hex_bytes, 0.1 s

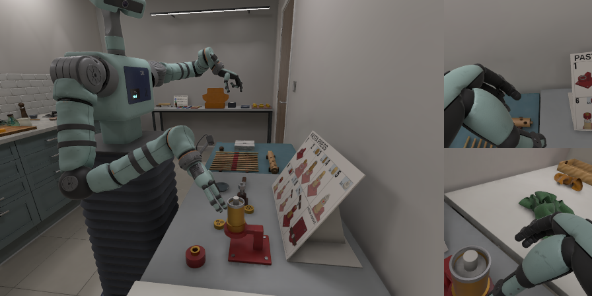R -12 313 509, 50 86 9, 17 0 -99, 73, tips 13 -5 105, 18 80 105, 3 81 105. L 58 59 1030, 19 87 -46, -92 0 -39, 34, tips 13 -7 105, 13 -71 105, 5 -36 62. Base. Camera 499, -1 32 95, 100 2 0

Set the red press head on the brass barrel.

72981F83280D7387DC21F80080080080080080080080080080080080080080080093E800800800800800800800800800800800800
